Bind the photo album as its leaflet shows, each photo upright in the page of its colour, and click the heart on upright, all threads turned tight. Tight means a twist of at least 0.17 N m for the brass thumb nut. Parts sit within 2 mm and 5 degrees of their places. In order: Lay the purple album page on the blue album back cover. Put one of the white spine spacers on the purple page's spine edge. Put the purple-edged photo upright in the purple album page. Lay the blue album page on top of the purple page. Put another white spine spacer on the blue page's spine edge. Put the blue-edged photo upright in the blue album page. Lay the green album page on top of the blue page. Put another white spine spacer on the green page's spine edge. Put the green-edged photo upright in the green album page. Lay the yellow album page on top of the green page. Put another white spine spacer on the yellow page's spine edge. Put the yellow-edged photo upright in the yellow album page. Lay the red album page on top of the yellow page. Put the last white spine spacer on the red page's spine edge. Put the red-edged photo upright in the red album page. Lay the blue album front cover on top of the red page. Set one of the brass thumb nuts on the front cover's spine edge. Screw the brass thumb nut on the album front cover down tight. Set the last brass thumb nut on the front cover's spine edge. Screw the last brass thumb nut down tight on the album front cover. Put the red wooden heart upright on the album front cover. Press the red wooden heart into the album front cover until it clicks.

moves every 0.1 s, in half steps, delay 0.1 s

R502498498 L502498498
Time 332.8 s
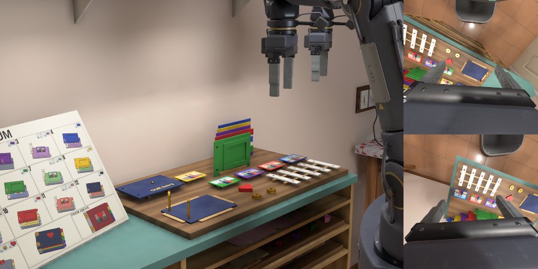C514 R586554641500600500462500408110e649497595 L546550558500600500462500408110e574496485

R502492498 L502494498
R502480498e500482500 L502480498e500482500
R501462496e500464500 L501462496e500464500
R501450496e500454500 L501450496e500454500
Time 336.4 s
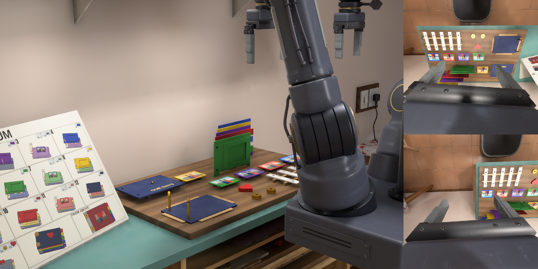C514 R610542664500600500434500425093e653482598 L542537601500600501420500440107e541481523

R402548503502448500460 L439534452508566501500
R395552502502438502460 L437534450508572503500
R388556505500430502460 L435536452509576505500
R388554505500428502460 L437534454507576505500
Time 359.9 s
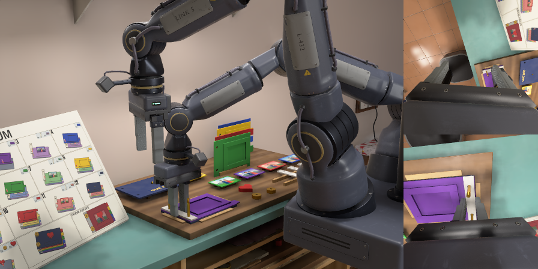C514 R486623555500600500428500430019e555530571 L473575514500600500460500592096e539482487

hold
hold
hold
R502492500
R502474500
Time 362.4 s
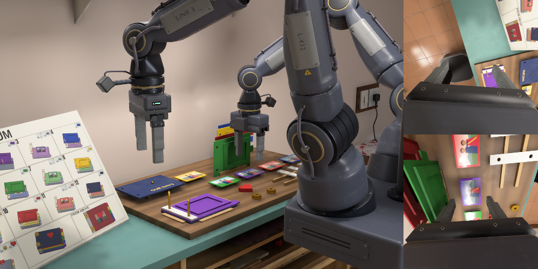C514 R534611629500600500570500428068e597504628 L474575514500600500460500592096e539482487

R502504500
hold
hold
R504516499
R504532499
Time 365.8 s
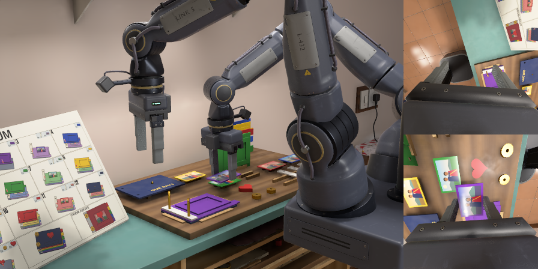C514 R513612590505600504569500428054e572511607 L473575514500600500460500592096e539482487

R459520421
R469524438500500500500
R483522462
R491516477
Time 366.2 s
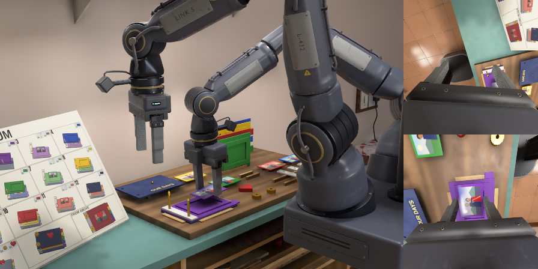C514 R503617573506600506569500428054e562518594 L473575514500600500460500592096e539482487

R497508490
hold
hold
hold
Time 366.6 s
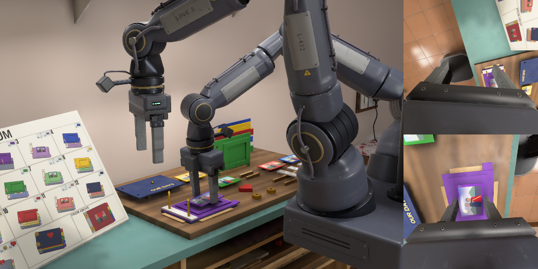C514 R501619570506600506569500428054e560521592 L473575514500600500460500592096e539482487

R500500500
R498504498
R498506498
R500506498
R502506498
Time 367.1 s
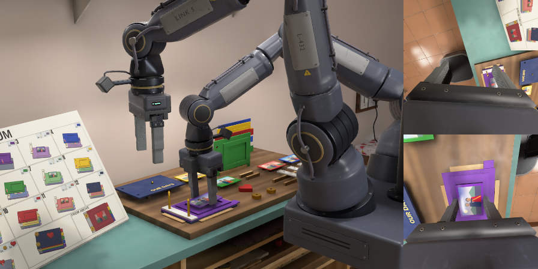C514 R501620570506600506569500428054e560522591 L473575514500600500460500592096e539482487

R502504498
R500502498
R500500498500500500510
R502500500500500500509
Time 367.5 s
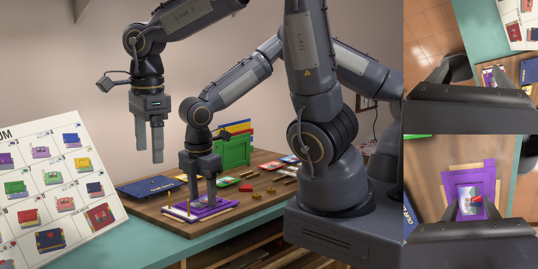C514 R500621569506600506569500428054e559523591 L473575514500600500460500592096e539482487

hold
hold
hold
hold
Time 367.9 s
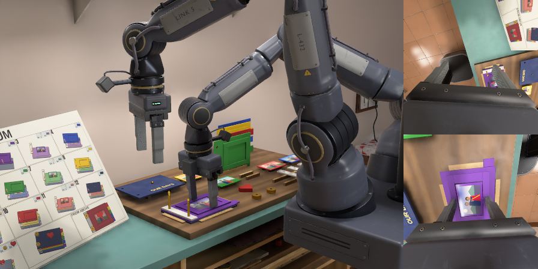C514 R500621569506600506569500428063e559523591 L473575514500600500460500592096e539482487

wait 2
R506478503
R511454509
R516426516
R521408523500498500460
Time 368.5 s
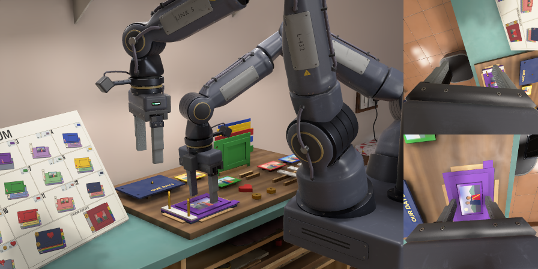C514 R501617570506600506569500428063e561520592 L473575514500600500460500592096e539482487

R526400543502498502460
R530404569503500504460
R530426597503500506500
R528452617501500506464
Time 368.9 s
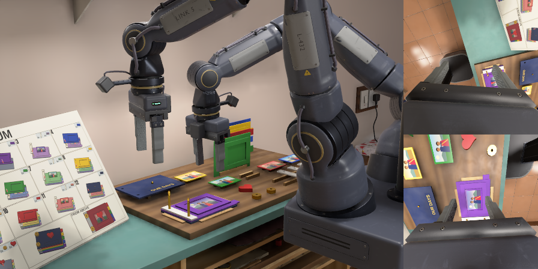C514 R505598579504600507570502429056e571508597 L473575514500600500460500592096e539482487

R525474626501500506500
R522484630503500506500
R524490628503500506500e542498559
R524488632503500508500e544500558
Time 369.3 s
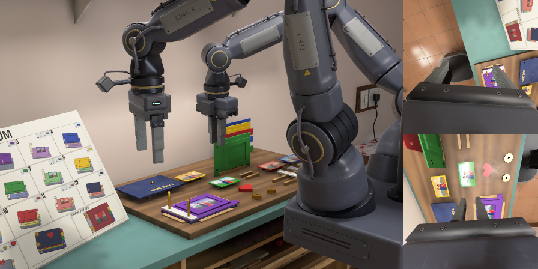C514 R510591604500600508570506429020e582502610 L473575514500600500460500592096e539482487

R524488630503500508500e542502553
R524488628503500508500
R524488630503500508500
R524488632503500508500
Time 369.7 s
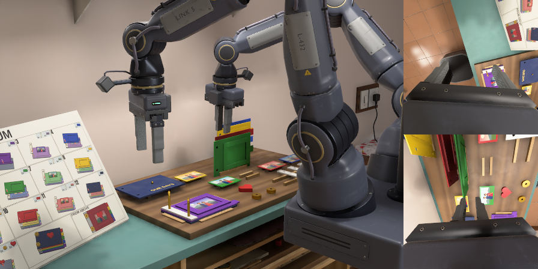C514 R515589631495599509570510429020e591503621 L473575514500600500460500592096e539482487

R522488628503500506500
R524490628503500506500
R524490630503500506500
R523490626503500506500
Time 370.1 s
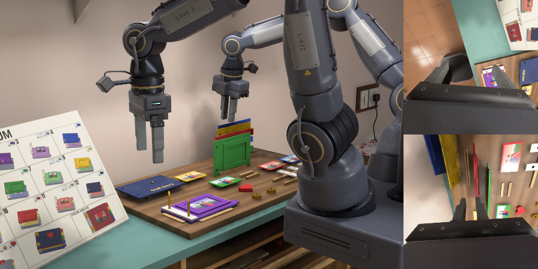C514 R520587658491599511569515429020e597506630 L473575514500600500460500592096e539482487

R523492624
R525496620502500502500
R528512597
R530526573
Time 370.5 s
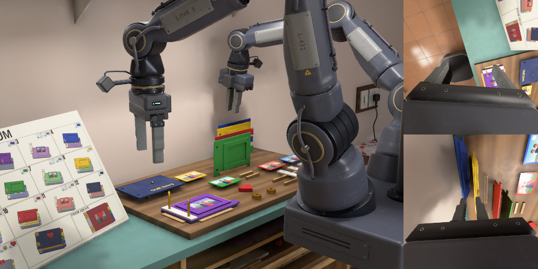C514 R525585684488599512569517429020e598515638 L474575514500600500460500592096e539482487

R524528545
R518520526
R510512511
hold
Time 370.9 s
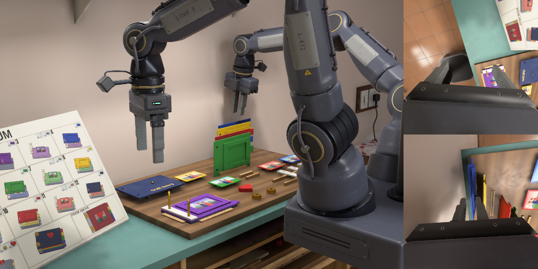C514 R529591696488599512569517430020e599521642 L474575514500600500460500592096e540482487

hold
hold
hold
R502502500
R502506500
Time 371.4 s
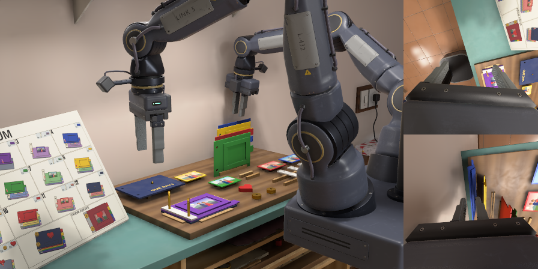C514 R530591696488598512569517430020e599521642 L474575514500600500460500592096e540482487

R502508500
R504508499
R504508499
R502508500
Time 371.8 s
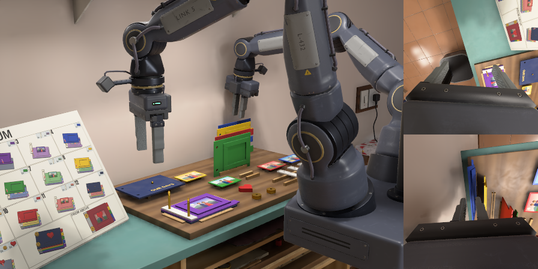C514 R530593696488598512569517430020e599521643 L474575514500600500460500592096e539482487

R502508500500500502500
R502508500
R502508500
R500510500
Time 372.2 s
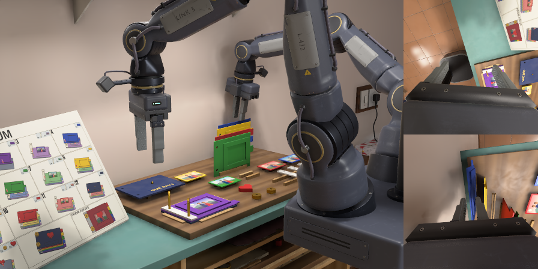C514 R530595696487598513569518430020e599522643 L474575514500600500460500592096e539482487

R500510500
R500510500
R500510500
R500508500
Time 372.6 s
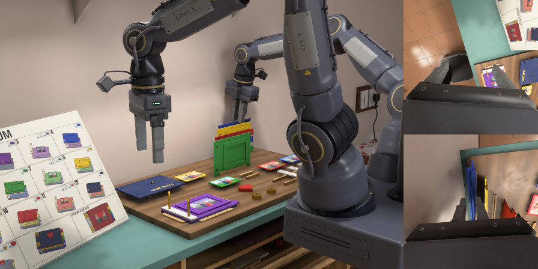C514 R529597697487598513569518430020e599523644 L474575514500600500460500592096e539482487

R502508500
R502508502
hold
hold
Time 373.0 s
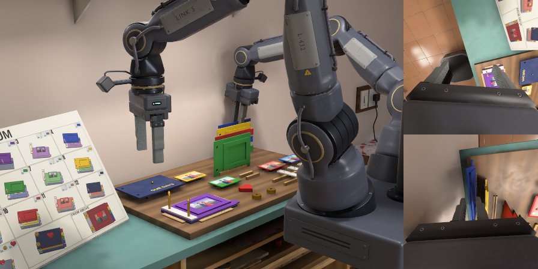C514 R529600697487598513569518430020e598524644 L474575514500600500460500592096e539482487

R502498498
R502498498500500500480
hold
hold
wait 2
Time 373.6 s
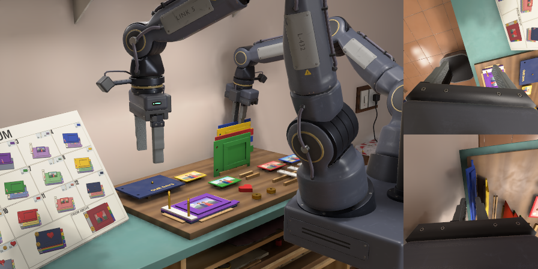C514 R529600697487598513569518430012e598524644 L474575514500600500460500592096e540482487

hold
hold
hold
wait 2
R500478498
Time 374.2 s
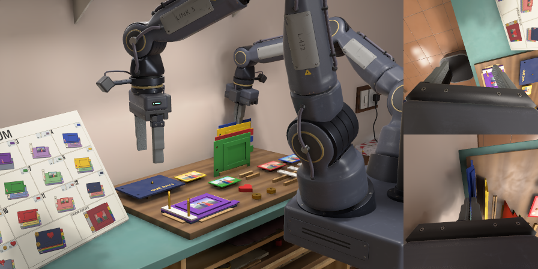C514 R529600697488599512569517429003e598524644 L474575514500600500460500592096e539482487

R499452494
R499416490
R500396486
R502382482
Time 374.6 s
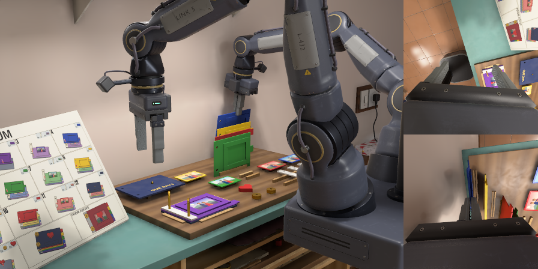C514 R529588696487598513569518430002e599521642 L474575514500600500460500592096e540482487

R504378469498502498500
R513402436487506496500
R524434398477512491500
R533472376464518487500
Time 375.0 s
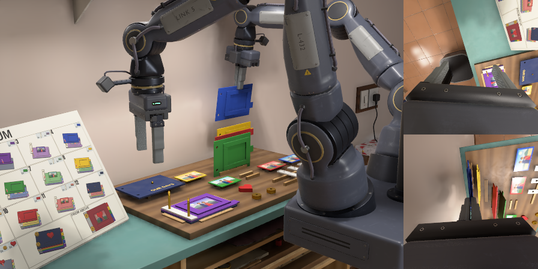C514 R530566686489599508567513427002e600512637 L474575514500600500460500592096e539482487

R534494368453522484500
R528510369449524483500e515496506
R521514376449524483500e512504511 L503498504
R512518379449524483500 L507498519502504500500
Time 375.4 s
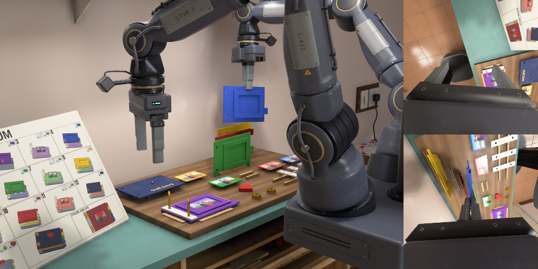C514 R536565659499597478554482418002e605506634 L474575514500600500460500592096e539482487

R500522383447524483500 L512498543504508501500
R488526385447524483500 L518498572506514501500
R479530390447526483500 L523498594508520501500
R467534395449526483500 L525498612512528502500
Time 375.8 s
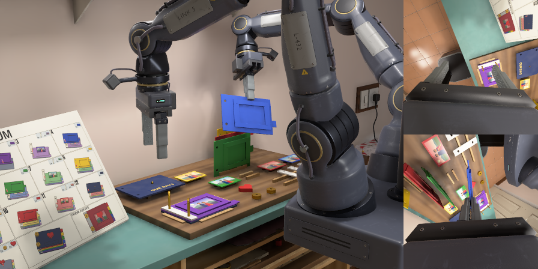C514 R534570636503583445536448423002e604509636 L476574525499600503466497594096e538482488

R457540395449526483500 L529498625514532502500
R452542398449524483500 L534498627514534502500
R450542398449524483500 L540502626516534502500
R447542394451524484500 L550512616516532502500
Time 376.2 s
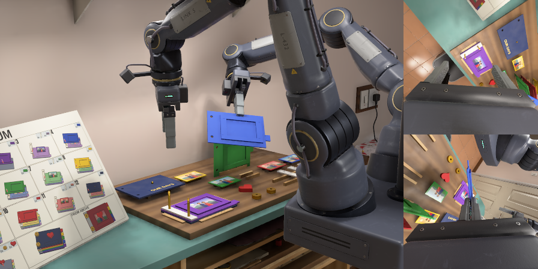C514 R525578615500558419516420443002e598518640 L482574551500599512489488599096e534482494

R447542394454524486500 L559520605514530502500
R453540406460522487500 L562524584512526502500
R461532423468518490500 L555524563510520503500
R472524445479512493500 L542520541506512501500
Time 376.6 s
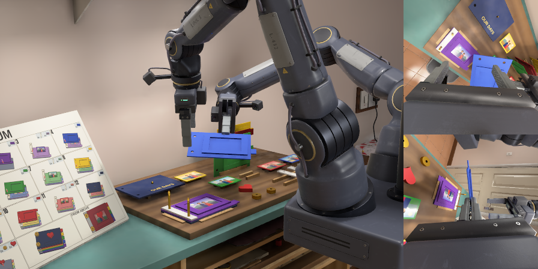C514 R514586595491532406501405468002e590531643 L494579571502598521509479597096e530483501

R483516462487508496500 L530514526504506499500
R491508481 L516506512
L506500503502502500500
hold
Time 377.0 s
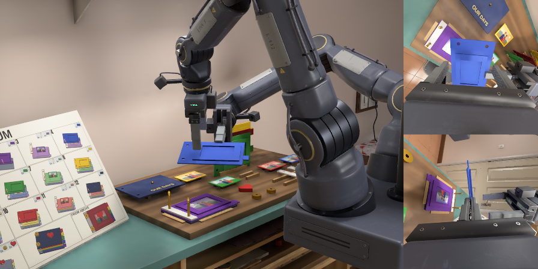C514 R511589588487525404497403476002e587536643 L499582576503597523513476596096e529483504

hold
hold
hold
L503516504
L503532508502498502500
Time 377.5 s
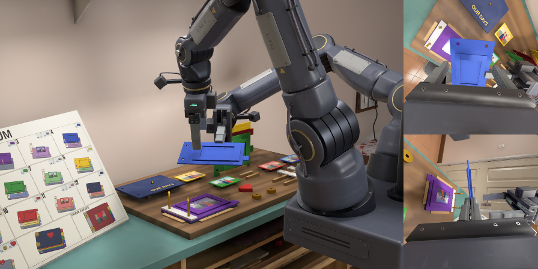C514 R511589588487525404497403476002e587536643 L499582576503597524514476596096e529483504

L503538510
L503532508
L503524506
L503516504
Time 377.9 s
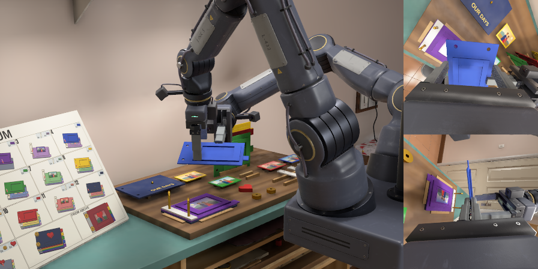C514 R511589588487525404497403476002e587536643 L499589578503597525513475596096e526484508

L502508502
L502504500500500500460
L502500500500500500460
L502500500500500500460
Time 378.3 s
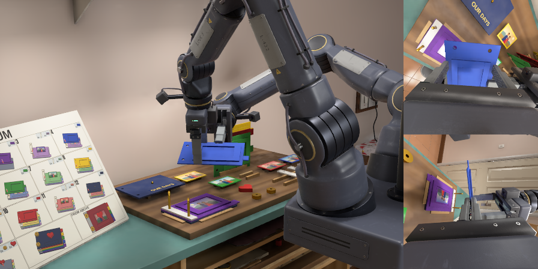C514 R511589588487525404497403475002e587536643 L499591579503597525513475596096e525485510

L502498500500500500460
L502498500500500500490
L502498500500500500490
L502500500500500500490
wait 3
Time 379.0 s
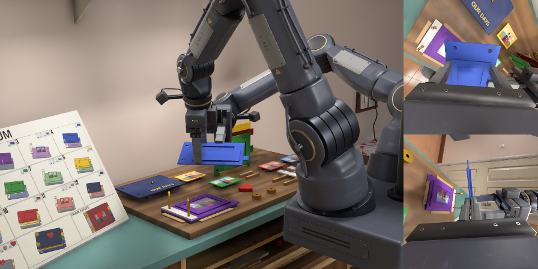C514 R511589588487525404497403475002e587536643 L499591579503597525513475596083e525485510

hold
hold
R504498497498500500518
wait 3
L502498498
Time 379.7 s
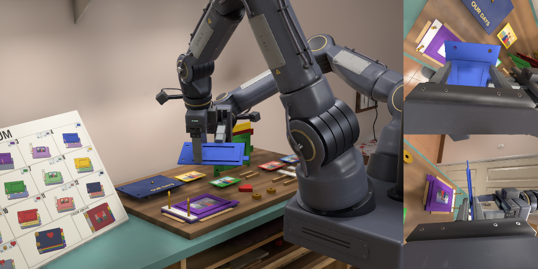C514 R511589588487524404497403476016e587536643 L499591579503597525513475596083e525485510

hold
R504496512
R507490533
R520484556507504493516
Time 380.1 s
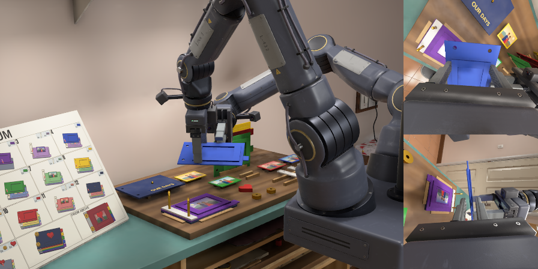C514 R511588590487524404497403476020e587537643 L499591579503597525513475596083e525485510

R542480573520512481500
R573480573536522471500 L501502496500494500500
R602486567549530463500 L500510488498484498500
R617496555557532460500 L499516480495472495500
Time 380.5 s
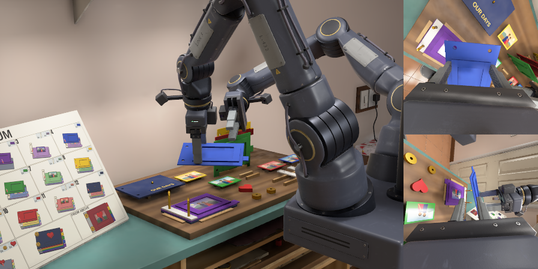C514 R522585604481543412479411461033e597525644 L499592578502597524510476596083e525485510

R618506548561532459500 L494522475491462493500
R613518547567530460500 L492528471487450492500
R610532547570528464500 L494530469485442492500e507502535
R601550547570522468500 L493530467483440494500
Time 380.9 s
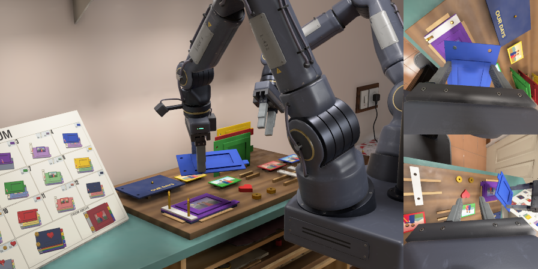C514 R546587614482581445445445437036e617497630 L497597573501598518479483596083e525485513

R597572545572520468500 L494530469481442497500
R578582536565514473500 L492528469483446496500
R550582523550508481500 L492524473486456498500
R528572512535504487500 L497520478488466498500
